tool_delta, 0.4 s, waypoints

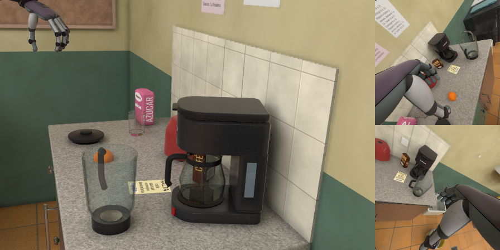R -521 166 919, -1 100 0, 99 0 -16, 114, tips 15 -24 137, 21 109 141, 4 109 141, -13 110 136, -28 111 118. L -456 184 1341, 7 100 -1, -95 7 30, 71, tips 15 0 140, 21 -86 141, 4 -86 141, -12 -86 136, -27 -88 121. Camera 1496, 1 31 95, 100 -4 0

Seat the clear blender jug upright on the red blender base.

R390494494500500467500 L579422535514498494470t500488500i500520500m500520500r500520500l500520500
